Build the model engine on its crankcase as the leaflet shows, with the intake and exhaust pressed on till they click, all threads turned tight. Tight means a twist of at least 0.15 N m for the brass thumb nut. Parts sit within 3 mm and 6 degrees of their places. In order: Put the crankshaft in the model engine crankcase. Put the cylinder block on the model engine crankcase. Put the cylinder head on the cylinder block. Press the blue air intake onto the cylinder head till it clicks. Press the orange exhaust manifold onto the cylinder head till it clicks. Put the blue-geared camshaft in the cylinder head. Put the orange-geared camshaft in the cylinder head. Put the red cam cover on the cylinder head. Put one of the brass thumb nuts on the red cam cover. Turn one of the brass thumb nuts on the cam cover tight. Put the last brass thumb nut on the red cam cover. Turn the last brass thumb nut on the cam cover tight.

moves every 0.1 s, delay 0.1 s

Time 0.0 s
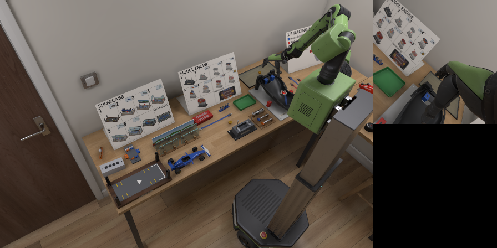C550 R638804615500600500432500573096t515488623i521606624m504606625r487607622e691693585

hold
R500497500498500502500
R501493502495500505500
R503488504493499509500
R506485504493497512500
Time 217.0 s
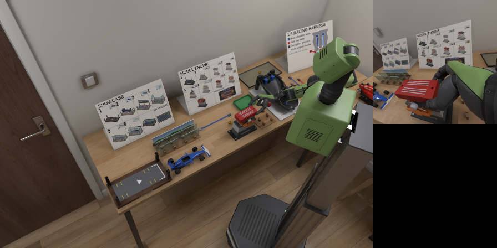C550 R604820544438566457447504584050t515515624i523580625m506580625r490544555e702745525

R499503499
R499502499501500501500
R500501499
R501501500
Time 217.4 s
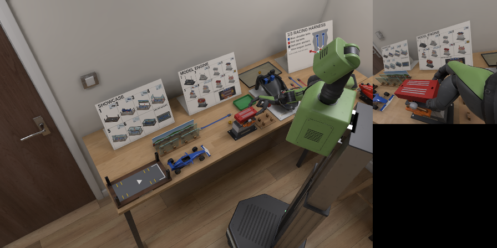C550 R603822544436565459447501585050t515515624i523580625m506580625r490544555e703749522

hold
R501500501t503539488m499481496
R499500501
R498500500501500500500
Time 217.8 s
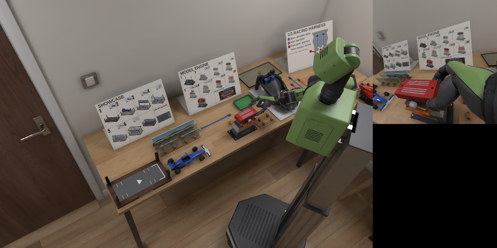C550 R604822544436565459447501585050t515515624i523580625m506580625r490544555e703749522

R498500499
R500501498
R501501499
hold
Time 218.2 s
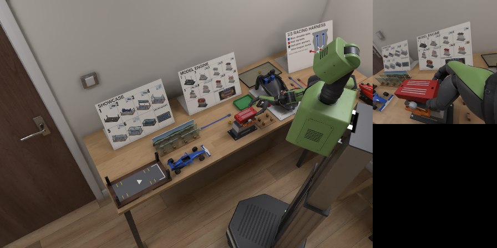C550 R603822544436565460447500585050t515515624i523580625m506580625r490544555e703749522

R500500501
R500501501
R499501500501500501500
hold
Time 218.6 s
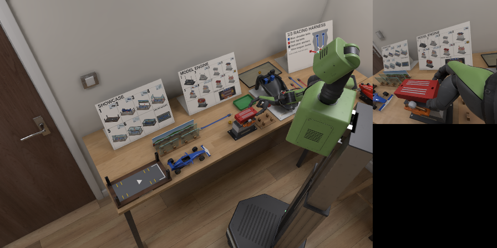C550 R604823544436565460447500585050t515515624i523580625m506580626r490544555e703749522

R499501499
R500501499
R500501499
R500501499500500501500
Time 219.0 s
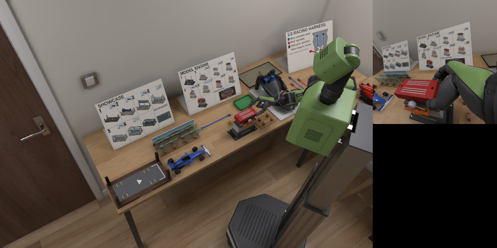C550 R604823544435565460447499585050t515515624i523580625m506580626r490544555e703750521

R500501500
hold
hold
R500501500
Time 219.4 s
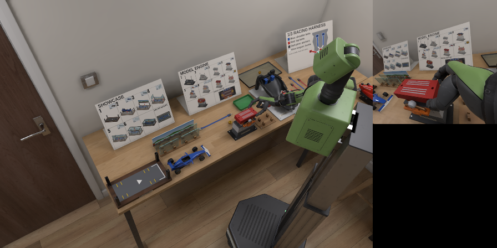C550 R604823544434564461447499585050t515515624i523580625m506580626r490544555e703751520

R500505499e500505501
R500512499e500512501
R500517500e500517501
R499516500e500516501
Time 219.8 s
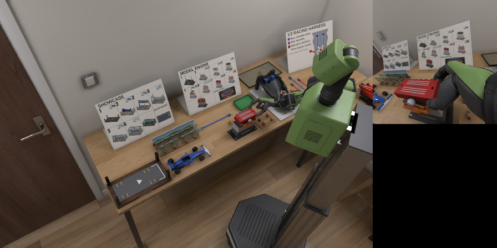C550 R604826543435565461447499585050t515515624i523580625m506580626r490544555e703754520

R499510500e500510501
Re500503500
hold
hold
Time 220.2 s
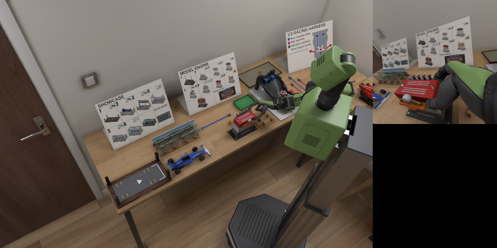C550 R604831544435564460447499585050t515515624i523580626m506580626r490544555e703758520

hold
Rt501528494i499485498m500486497
Rt500508499i500496499m500496499
Rt500499500i500501500m500501500
Rt500498500i500502500m500502500
Rt500497500i500503500m500503500
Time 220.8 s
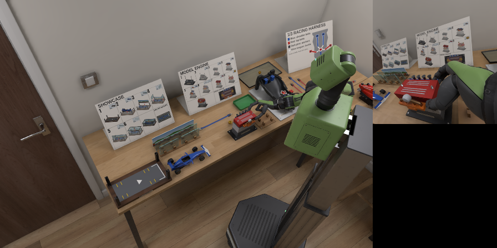C550 R604831544435564460447499585052t516514624i524581625m506581625r490544555e703758520

Rt500496500i500504500m500504500
Rt500490500i500510500m500509500r500498505
Rt500493500i500506500m500506500r500497506
Ri500502500m500502500r500498507
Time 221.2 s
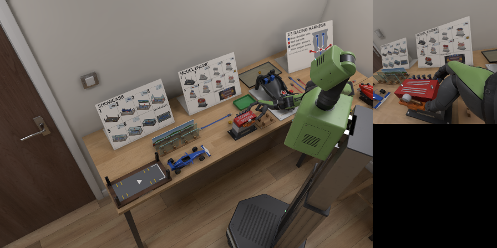C550 R604831544435564460447499585060t516510624i524585626m506585625r490544555e703758520

Rt499500500i500498500r500499506
hold
hold
Rt500501500r500500501
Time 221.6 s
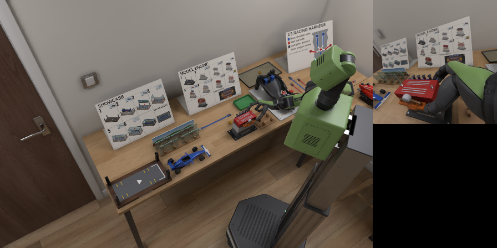C550 R604831544435564460447499585069t515505624i524588626m506588626r490541565e703758520

hold
Rr500500501
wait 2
R500499500
R500495500e500494500
R500487499e500486499
R500479499e500479501
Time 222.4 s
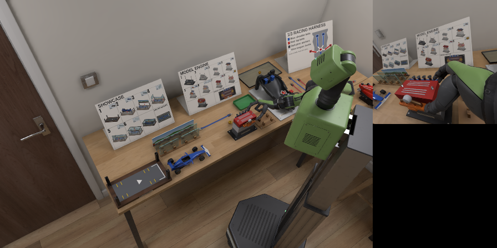C550 R604829544435564460447499585068t515505624i524588626m506588626r490541566e703758520

R500476499e500475502
R501477499e500477501
R501483500e500483499
R500492500e500491499
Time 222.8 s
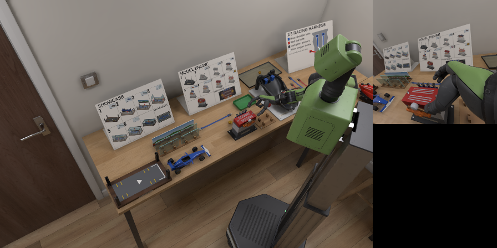C550 R604820543435565460447499585068t515505624i524588626m506588626r490541566e703748520

Re500498500
hold
hold
hold
R503502502505499496500
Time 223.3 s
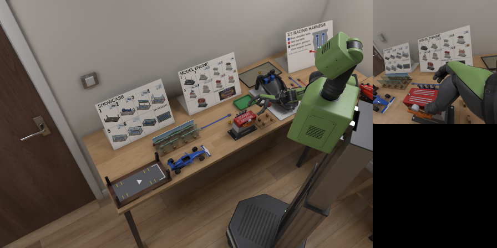C550 R604818544435564460447499585068t515505624i524588626m506588626r490541566e703746520

R506504505510497491500
R509506508513495486500
R512508510516494483500
R514508511518493481500
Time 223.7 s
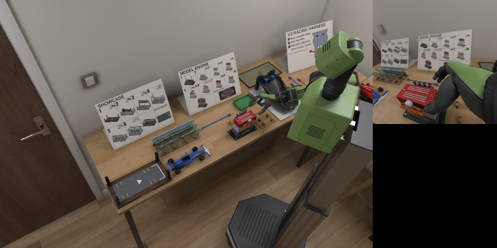C550 R606820546445576467443495582068t515505624i524588626m506588626r490541566e703743523

R517506510519493480500
R518503510519492479500
R519501510518491479500
R520500511516490479500
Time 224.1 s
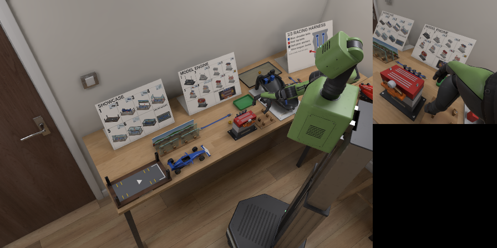C550 R615824551473595487433491573068t515505624i524588626m506588626r490541566e702737527

R521498512516490479500
R521495511516490478500
R521492510515490478500
R521489510515489477500
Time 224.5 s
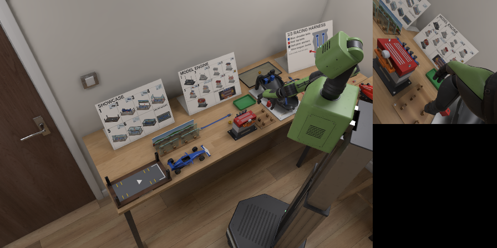C550 R625823557505599510421498561068t515505624i524588626m506588626r490541566e701731532

R521488510514489477500
R521486509513489477500
R521483509513489477500
R520482508512490477500
